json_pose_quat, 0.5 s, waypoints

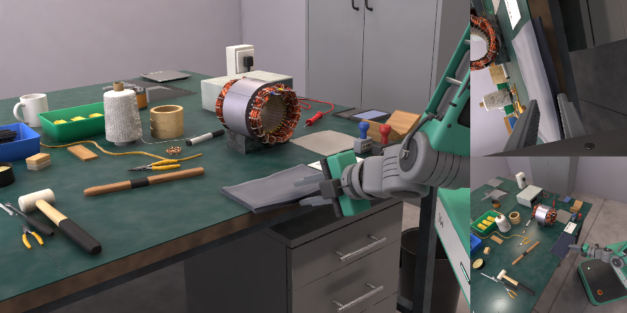R 417 -182 775, 64 -64 -42, -30 30 -91, 28. Camera 382 785 1194, 17 -93 -33, -99 -16 -5
{"arm": {"position": [0.417, -0.182, 0.775], "rotation": [0.204, -0.320, 0.781, -0.496], "gripper": 0.028}}

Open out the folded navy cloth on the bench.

{"arm": {"position": [0.423, -0.187, 0.772]}}
